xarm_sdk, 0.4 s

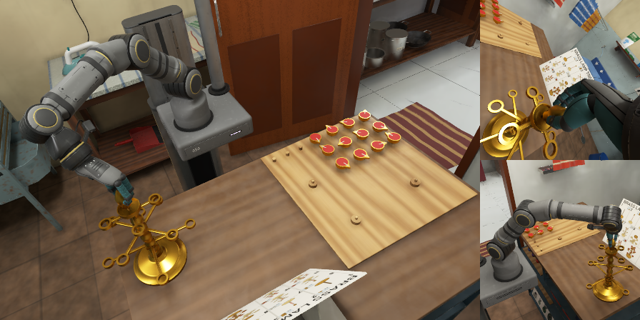R 471 -282 298, 0 0 -100, 81 59 0, 20, tips 13 20 104, 18 52 105, 3 54 105. Base. Camera 1013 -186 830, -66 24 -71, 44 89 -12
arm.set_servo_cartesian([471.4, -281.8, 297.9, 180.0, 0.1, 125.9])
arm.set_gripper_position(210)
arm.move_thumb(12.7, 20.4, 104.3)
arm.move_index(17.8, 51.9, 104.9)
arm.move_middle(3.2, 54.0, 105.3)
base.move(0.0, 0.0, 0.0)

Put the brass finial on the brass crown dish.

arm.set_servo_cartesian([470.5, -281.6, 284.5, 180.0, 0.0, 125.9])
arm.set_gripper_position(57)
arm.move_thumb(13.0, 34.3, 100.5)
arm.move_index(16.9, 45.0, 102.7)
arm.move_middle(3.8, 47.6, 102.6)
base.move(0.0, -0.2, 0.0)
